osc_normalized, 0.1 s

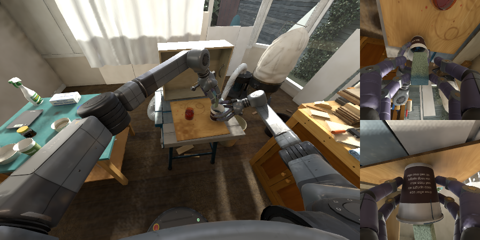R 719 -364 59, 21 79 -58, -97 26 0, 68, tips 22 -45 175, 22 42 176, -22 45 176, -22 -48 176. L 707 -290 228, 15 -46 -88, 98 21 6, 60, tips 22 40 176, 22 -40 176, -22 -30 177, -22 30 177. Camera 130 -11 662, 68 -9 -73, -14 -99 0

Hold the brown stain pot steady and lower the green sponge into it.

[0.000, 0.000, 0.000, 0.000, 0.000, 0.000, 0.29, 0.000, 0.000, 0.000, 0.000, 0.000, 0.000, 0.000, 0.000, 0.000, 0.000, 0.000, 0.000, -0.004, -0.026, -0.006, -0.027, 0.025, 0.025, 0.20, 0.000, 0.000, 0.000, 0.000, 0.000, 0.000, 0.000, 0.000, 0.000, 0.000, 0.000, 0.000]
